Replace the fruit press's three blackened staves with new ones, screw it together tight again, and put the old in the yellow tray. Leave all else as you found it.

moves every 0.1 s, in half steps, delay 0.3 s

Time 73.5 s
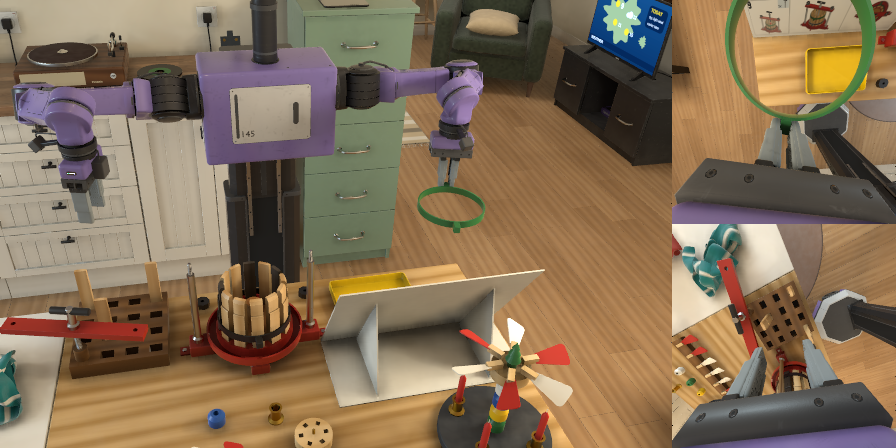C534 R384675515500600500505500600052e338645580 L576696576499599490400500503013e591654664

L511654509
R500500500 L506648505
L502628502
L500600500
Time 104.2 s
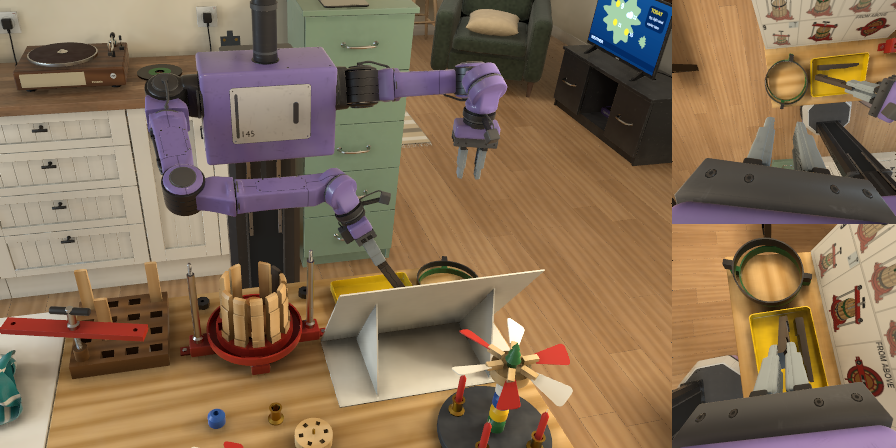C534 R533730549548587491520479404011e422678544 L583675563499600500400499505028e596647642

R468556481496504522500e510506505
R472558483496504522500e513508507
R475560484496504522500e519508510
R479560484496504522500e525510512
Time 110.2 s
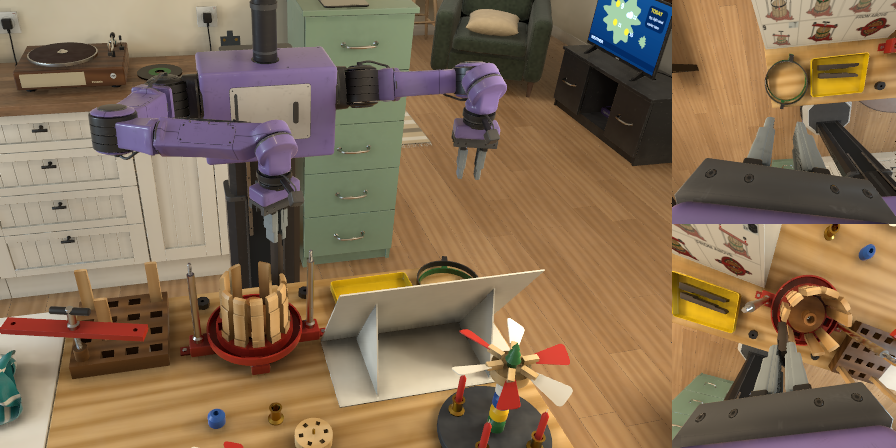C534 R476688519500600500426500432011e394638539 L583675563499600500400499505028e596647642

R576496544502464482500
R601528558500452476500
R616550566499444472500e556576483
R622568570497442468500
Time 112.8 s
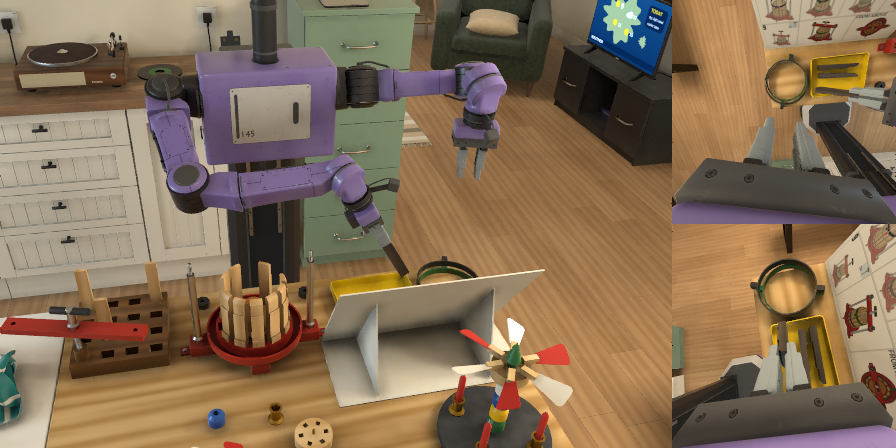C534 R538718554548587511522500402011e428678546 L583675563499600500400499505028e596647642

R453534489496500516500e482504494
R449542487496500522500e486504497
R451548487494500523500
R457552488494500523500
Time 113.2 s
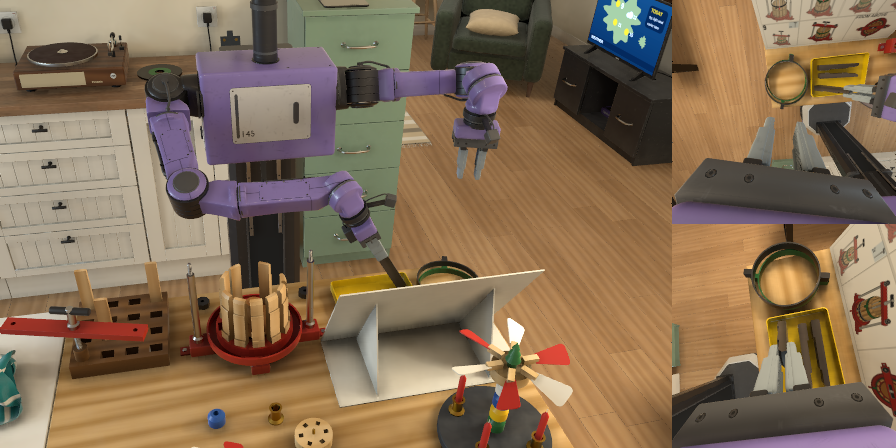C534 R534728553547588511522500403011e424682546 L583675563499600500400499505028e596647642

R461556490494500522500
R463558492496500522500e504506504
R467560493496500522500e511508507
R473560493496500524500e519508510
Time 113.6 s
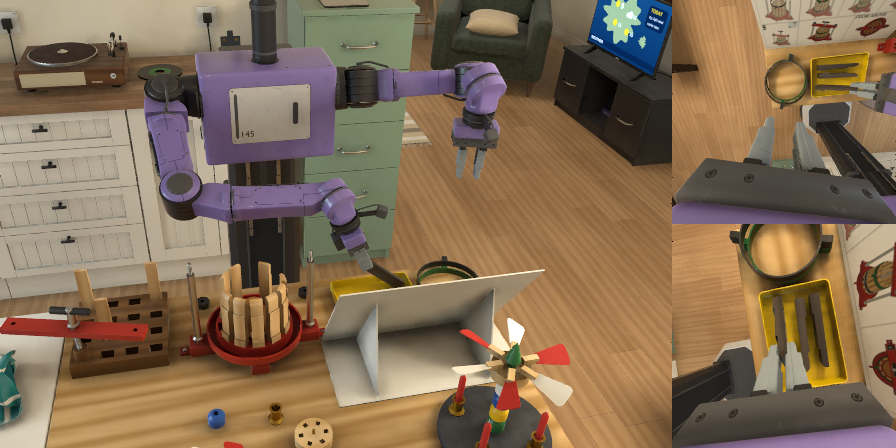C534 R527735551537593508523500403011e423682546 L583675563499600500400499505028e596647642

R478560496494500522500e525508510
R484556496494500520500e525510512
R490538499497500514500
hold
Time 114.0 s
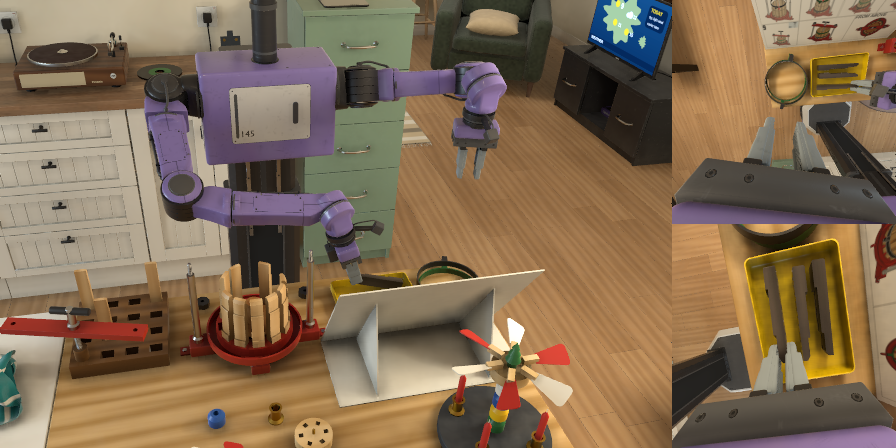C534 R520746550524597506523500403011e424684547 L583675563499600500400499505028e596647642

hold
R498502500
hold
R500502500500500502512
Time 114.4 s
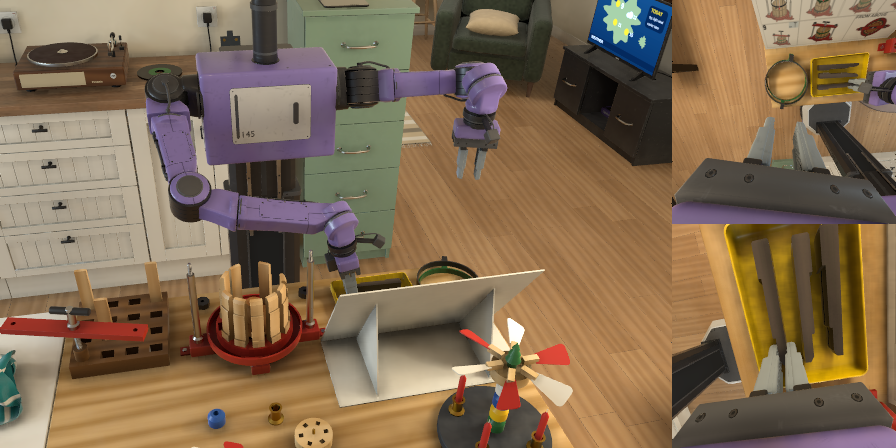C534 R519752550518598504522500403011e426685548 L583675563499600500400499505028e596647642

hold
R500500500
hold
R498494500
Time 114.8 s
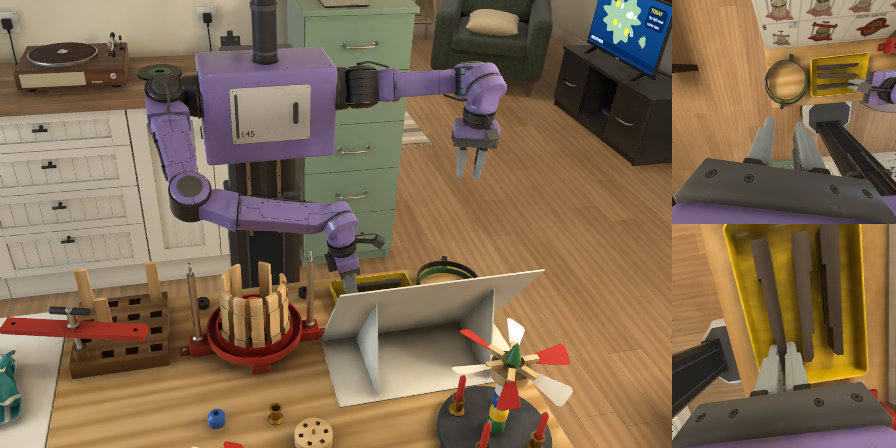C534 R519752549518598504523500403022e426685548 L583675563499600500400499505028e596647642

R494468499
R490440497e488472483
R486422497e484466478
R482424496500504502500e482466480
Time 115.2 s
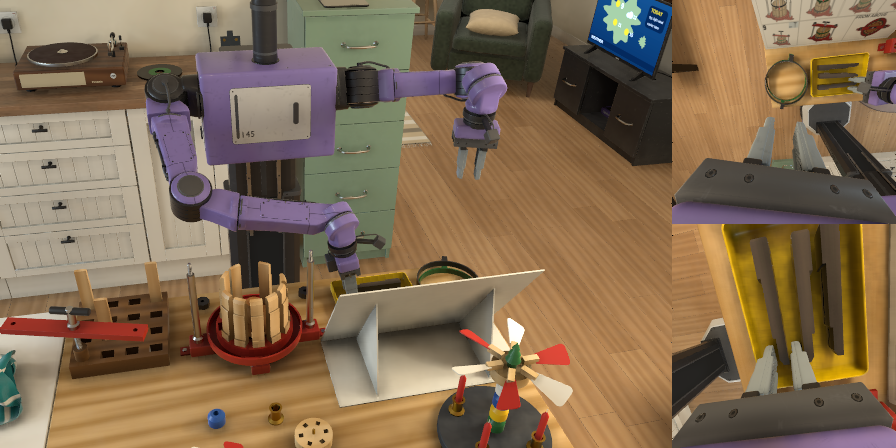C534 R519752550517598504522500403023e426684548 L583675563499600500400499505028e596647642

R460434494504526504500e464466476
R433442489508550505503e438462472
R395450484513580507500e407458469
R369452479515600510500e384450473
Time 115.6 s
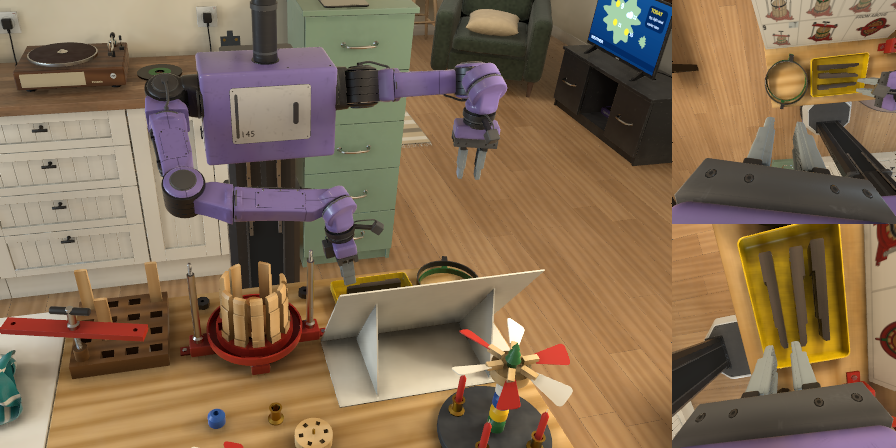C534 R516738549517598503521500402023e422678544 L583675563499600500400499505028e596647642

R353456478515614512500e373444482
R349458479515618512500e368444495
R349462479515618512500e366446509
R351464479515618512503e365448523
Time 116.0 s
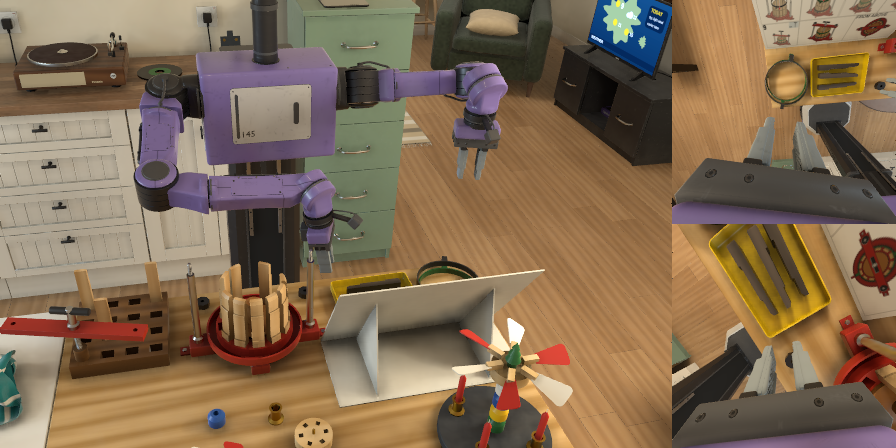C534 R500730546515599503479506402026e408672540 L583675563499600500400499505028e596647642

R351466477513620511500e372446536
R349468479511620511500e368452551
R349468479509620509500
R349470479509618509500
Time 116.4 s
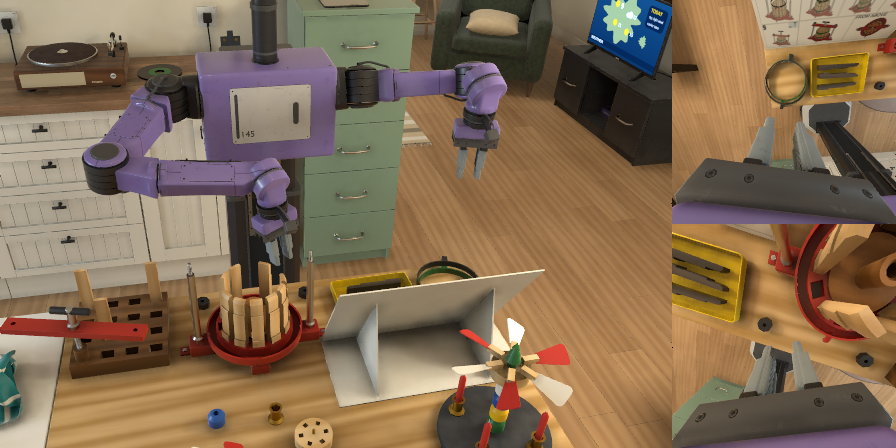C534 R470722542511599502413510451029e377660542 L583675563499600500400499505028e596647642

R349470477507618509500
R351472477507618511500e400482597
R351476477505620511503
R353480478505618509500
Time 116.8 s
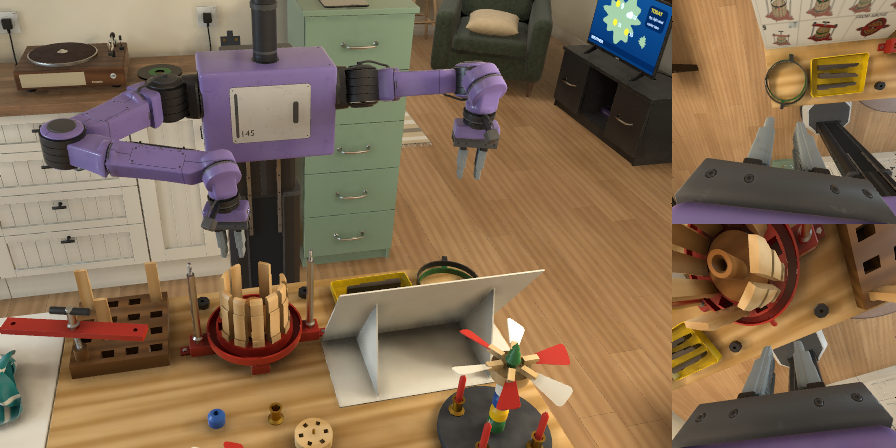C534 R446716538507600501401507515029e360653552 L583675563499600500400499505028e596647642

R367488481503606506500
R387498485501590506500
R425514491501560506500
R459524492502534504500
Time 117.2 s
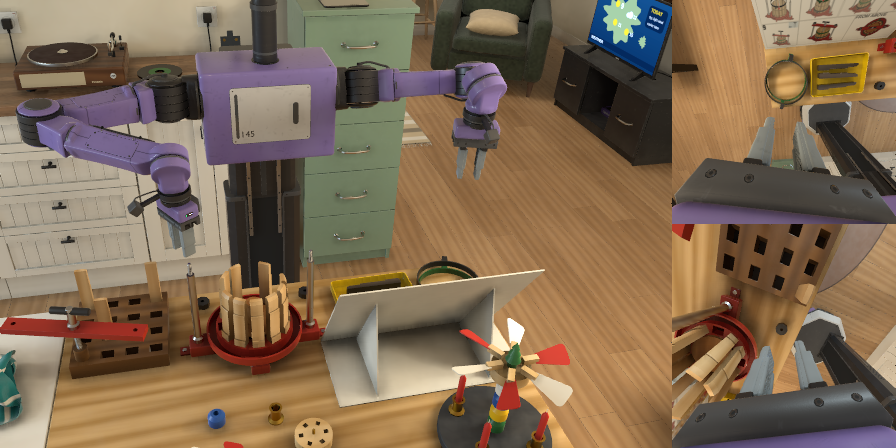C534 R416711533503600500445501584032e339651575 L583675563499600500400499505028e596647642

R484522496
R494512497500504502500
hold
hold
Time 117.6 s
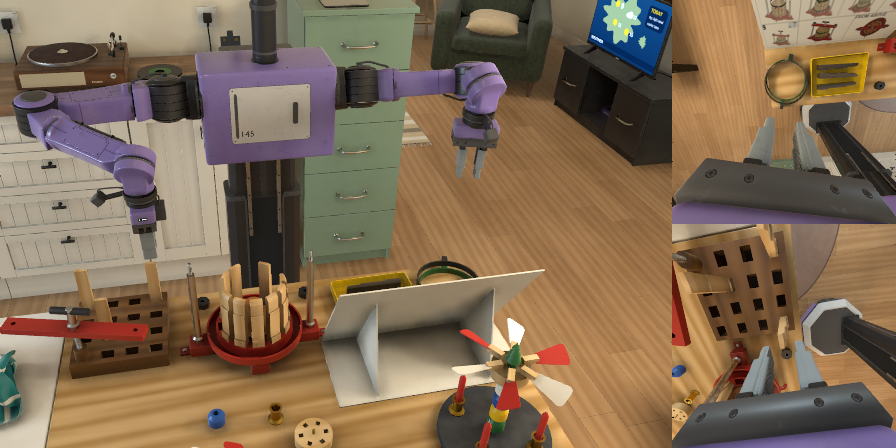C534 R403713532501600500477500597032e336653582 L583675563499600500400499505028e596647642

hold
hold
hold
R500518500
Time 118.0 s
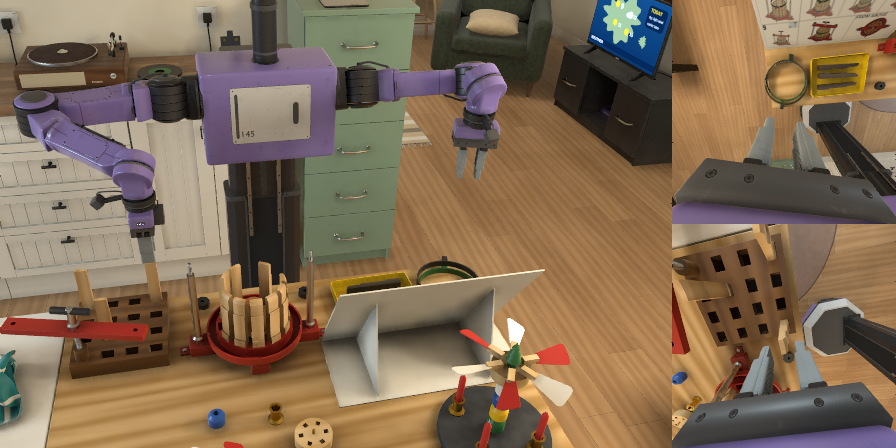C534 R403714532500600500478500598032e336653582 L583675563499600500400499505028e596647642

R500534500
R500544500
R498540500
R498526500
hold
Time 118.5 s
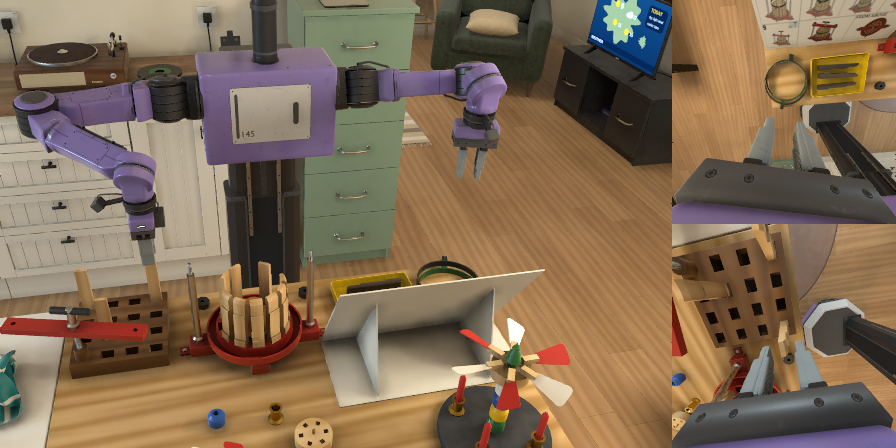C534 R403718532500600500478500598032e336653581 L583675563499600500400499505028e596647642

hold
hold
R500500500500500500468
hold
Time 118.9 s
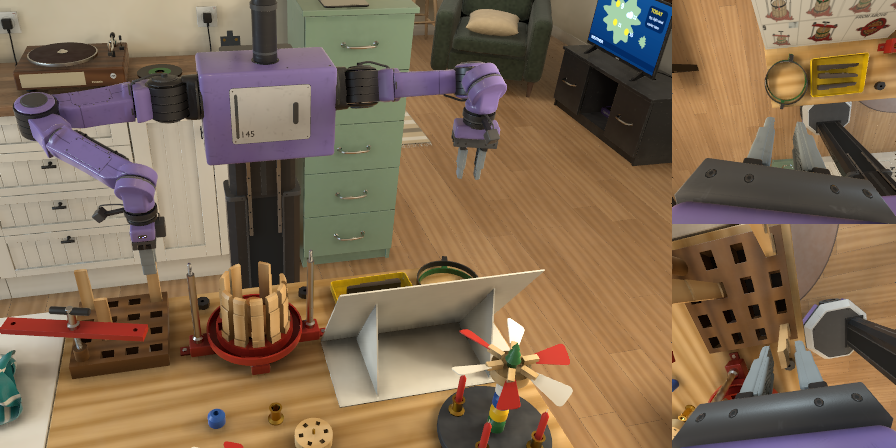C534 R403722531500600500478500598032e337654581 L583675563499600500400499505028e596647642

hold
hold
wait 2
R502496500
R500478500
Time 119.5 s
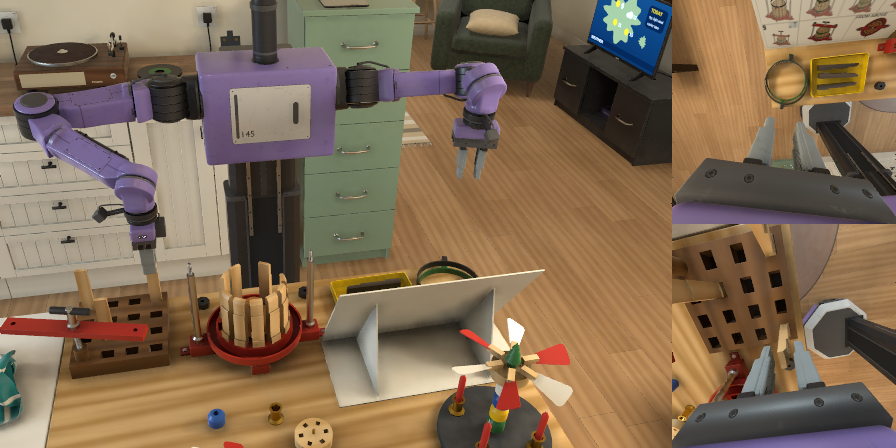C534 R403722531500600500478500598014e337654581 L583675563499600500400499505028e596647642

R500456500
R500442500
R502436500
R512424501500504500500
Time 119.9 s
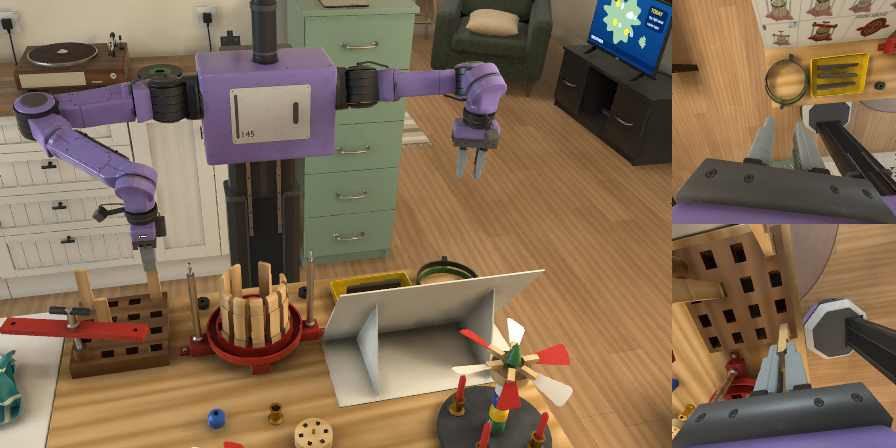C534 R403721531500600500478500598011e337653581 L583675563499600500400499505028e596647642

R528410505500510500500
R563402510498524500500
R597404517498536500500e544464422
R627416520498548502500
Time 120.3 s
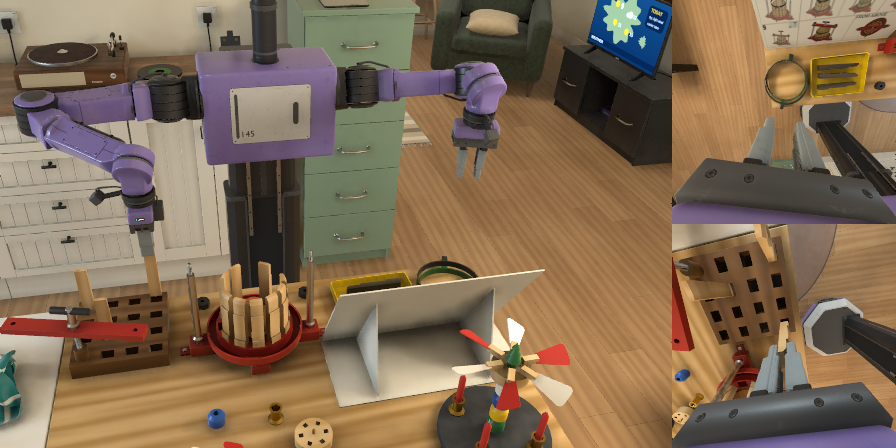C534 R403710532500600500479500598011e336652582 L583675563499600500400499505028e596647642

R643428520498554500500
R650436509496558500500
R651438497496560498500e620422407
R649438478496562498500e630424422
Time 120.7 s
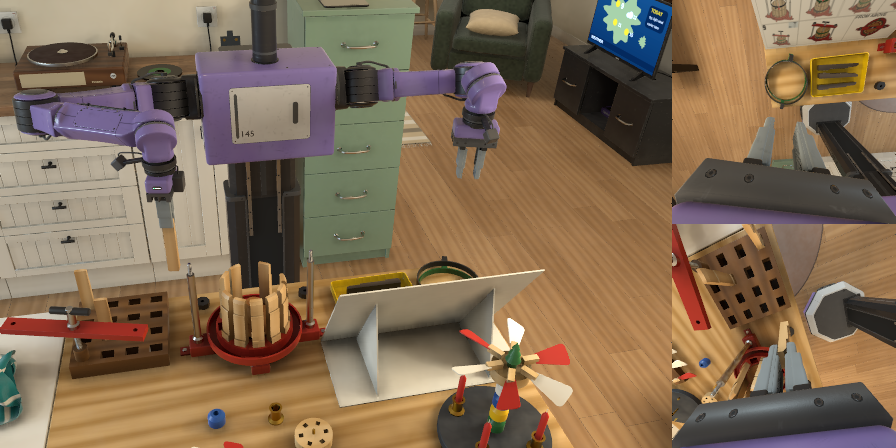C534 R418692534499600499499501600011e343646570 L583675563499600500400499505028e596647642

R646440464496562496500e636428441
R642442448494560495500e639434457
R634450441494556495500e635446471
R614466443494548495500e618464481
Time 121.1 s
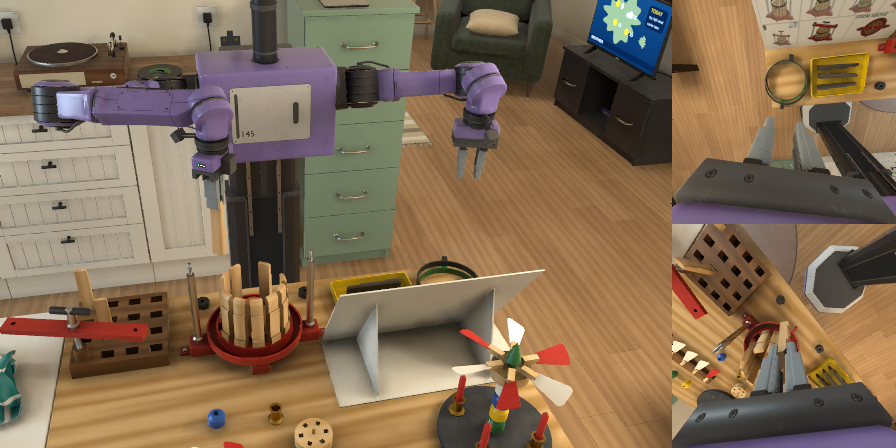C534 R446680534498600497535504593011e364631552 L583675563499600500400499505028e596647642

R589488454496538496500e592482489
R553514469496524498500e555500491
R526530482498512498500
R505530492
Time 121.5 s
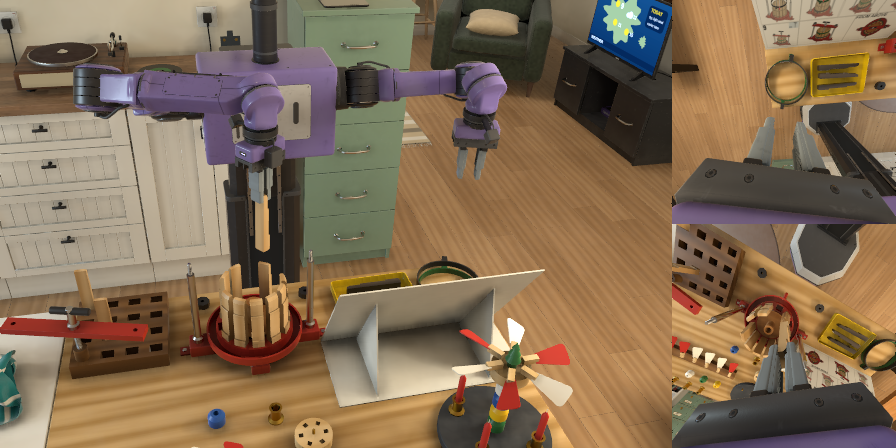C534 R470671525498600495566505575011e389621546 L583675563499600500400499505028e596647642

hold
hold
hold
hold
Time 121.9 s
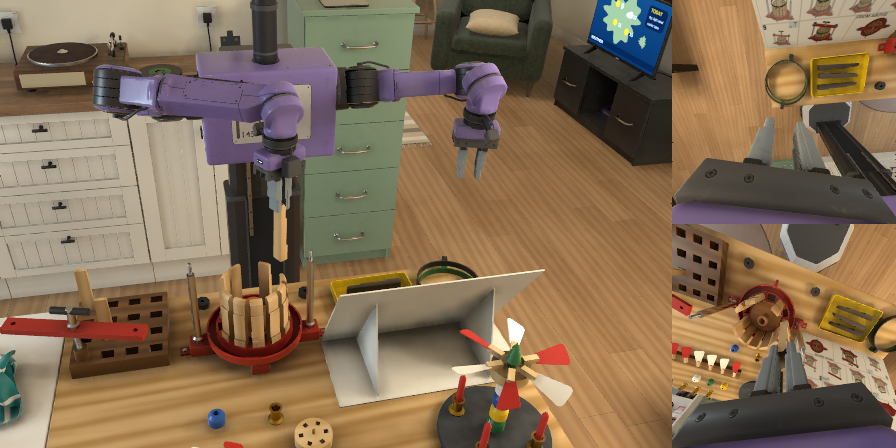C534 R477675521498600494574505568011e397622544 L583675563499600500400499505028e596647642

hold
hold
R498526500
R498554500498500500500
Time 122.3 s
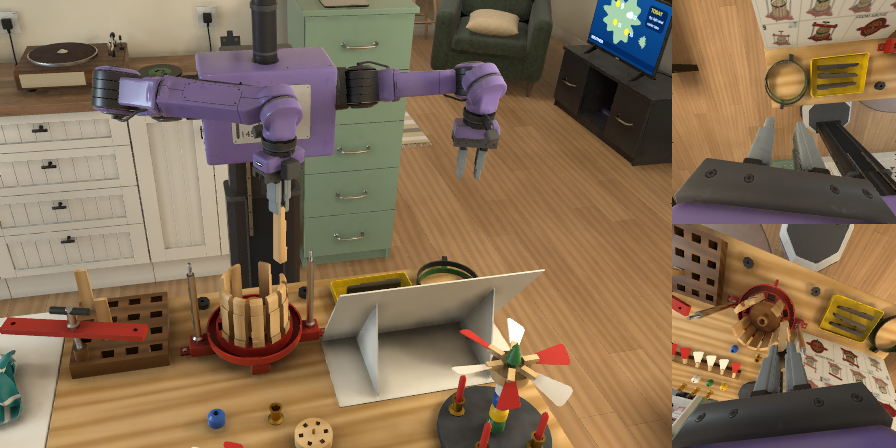C534 R477675521498600494574505568011e397622544 L583675563499600500400499505028e596647642

R496584500e494540483
R496594500496500500500e494548481
R494600499494500499500e492548483
R494598499492500499500e495546485
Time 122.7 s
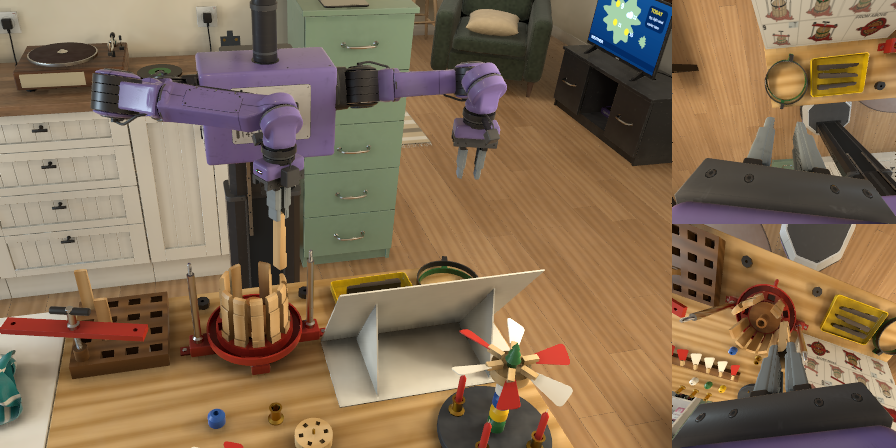C534 R477681521498600494574506567011e396623544 L583675563499600500400499505028e596647642

R496588502494500499500e497542488
R498574502496500500500e501536490
R498552502e501524494
R500532502e500518496
